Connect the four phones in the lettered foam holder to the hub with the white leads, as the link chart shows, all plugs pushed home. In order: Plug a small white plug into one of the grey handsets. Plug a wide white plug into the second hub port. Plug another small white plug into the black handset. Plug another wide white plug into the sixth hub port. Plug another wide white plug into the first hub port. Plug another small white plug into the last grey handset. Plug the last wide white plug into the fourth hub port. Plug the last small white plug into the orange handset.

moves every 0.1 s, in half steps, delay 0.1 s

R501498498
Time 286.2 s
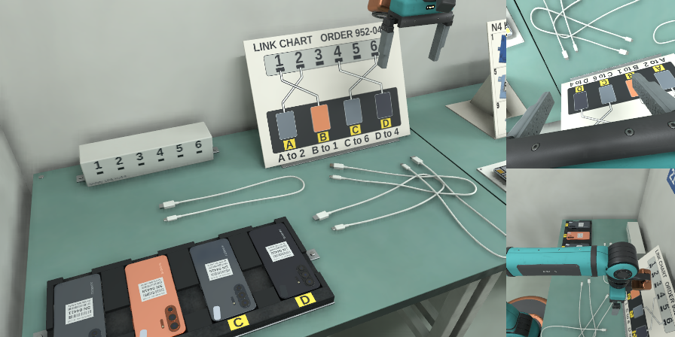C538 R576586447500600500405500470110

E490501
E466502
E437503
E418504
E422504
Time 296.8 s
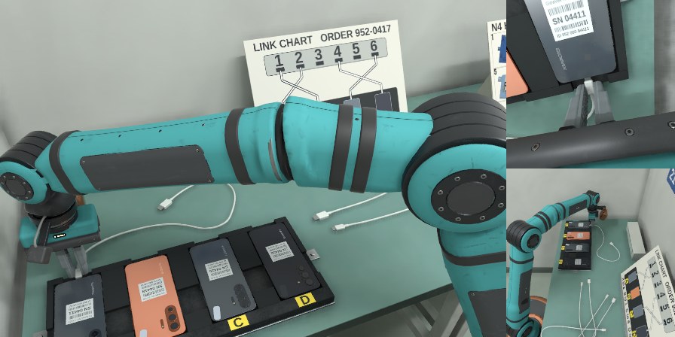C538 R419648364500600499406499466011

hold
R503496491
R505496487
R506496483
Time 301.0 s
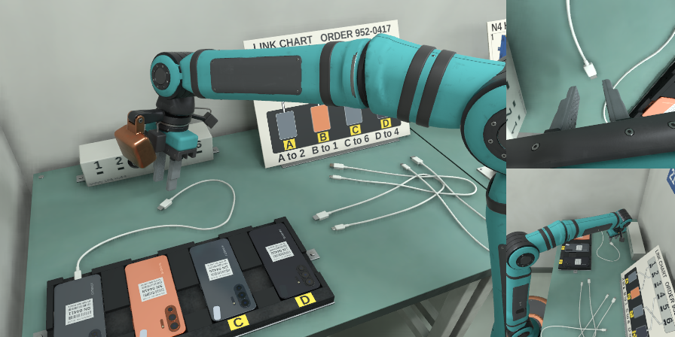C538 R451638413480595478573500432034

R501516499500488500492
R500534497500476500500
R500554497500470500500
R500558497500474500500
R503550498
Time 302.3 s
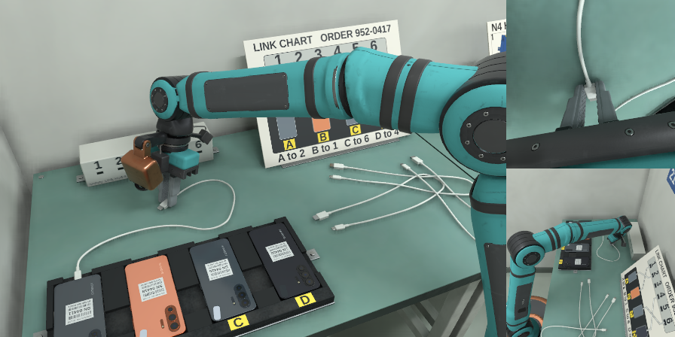C538 R450651412484595475583500445015

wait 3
R502476499500502500500
R502458499500508500500
R498448501501532502500
R496454501501558502500
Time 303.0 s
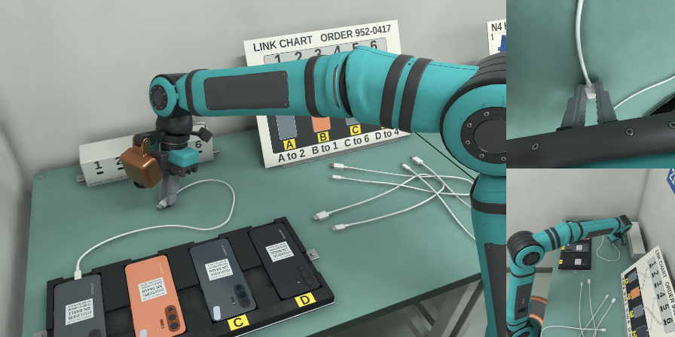C538 R450649412484595475583500444015

R494464502500580500500
R493470501500588500500
R490472502501590501500
R489476502502592501500
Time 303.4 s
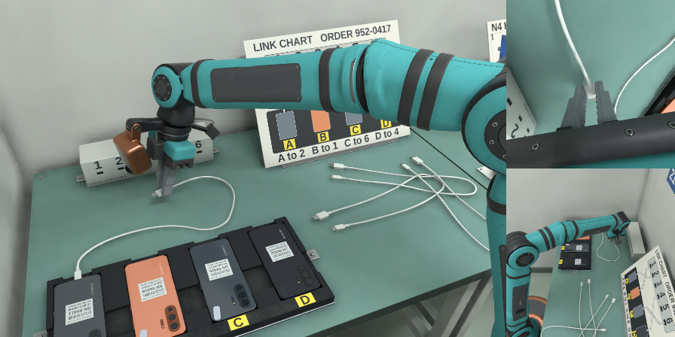C538 R449642413476596483557499417015

R490478502502592501500
R490480503502592501500
R489480502500592502500
R488482501500592502500
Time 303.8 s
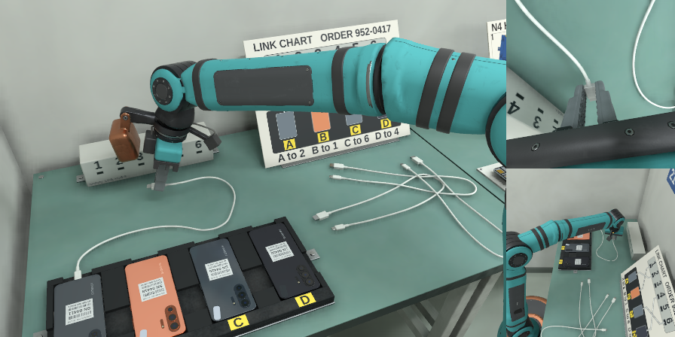C538 R447639413471596497509500400015

R488484501500592502500
R488486500502592500500
R489488497502592499500
R488490497502592499500
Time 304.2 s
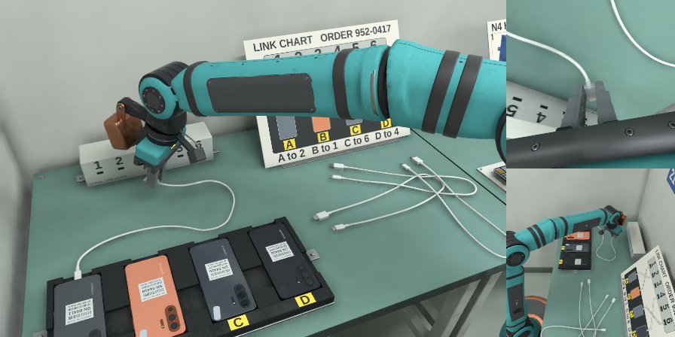C538 R445637414473596512458500409015

R485490495501592502500
R482492494501590502500
R470496491500576500500
R458500490500558500500
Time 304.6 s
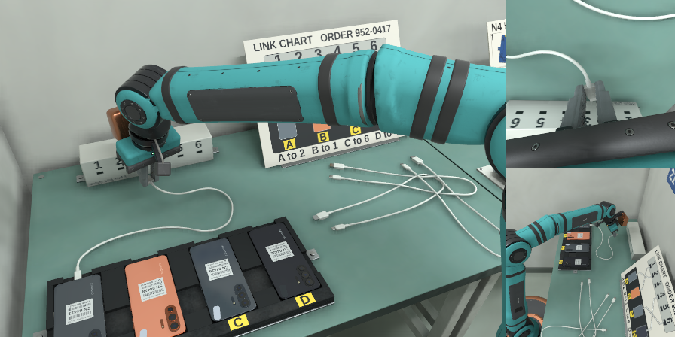C538 R442636413483595524419500441015

R439510498500536500500
R430520507
R442526522
R462526526
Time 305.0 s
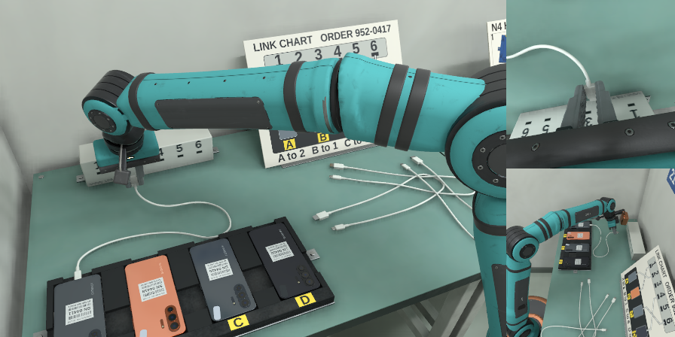C538 R434637413490595528406500465015

R483516522
hold
hold
hold
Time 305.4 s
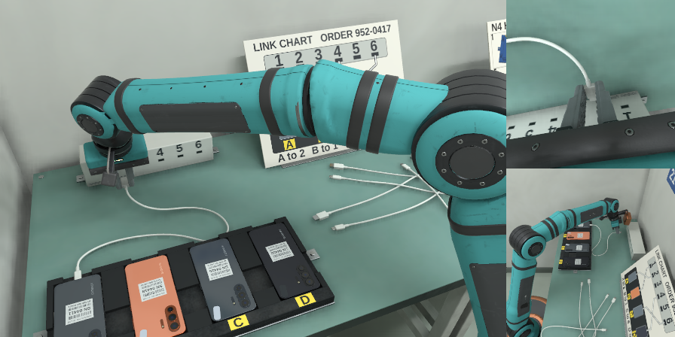C538 R429641416490596528406500465015

hold
R494504515500504500500
R486508531502508501500
R479512546502510501500
R479508548502510501500
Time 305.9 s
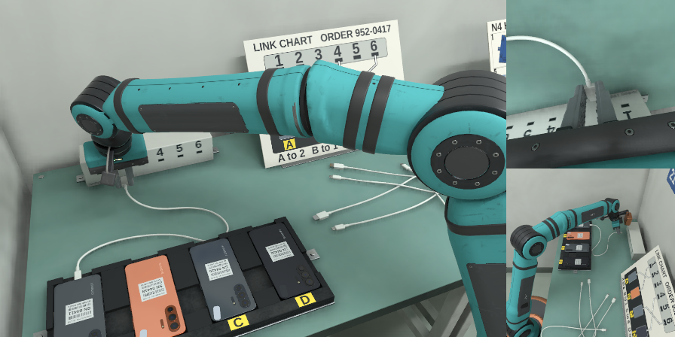C538 R428642418490595528406500467015

R484502541500508500500
R490498532
R493496523
R495496517
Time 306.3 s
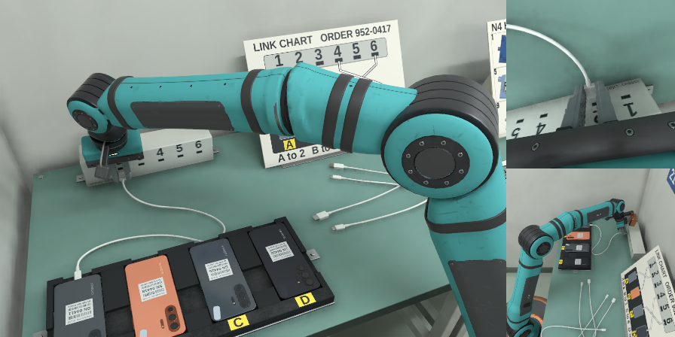C538 R424643426492595529404500471015

R495496511
R496496505
R496496501502498501500
R498496501502496501500
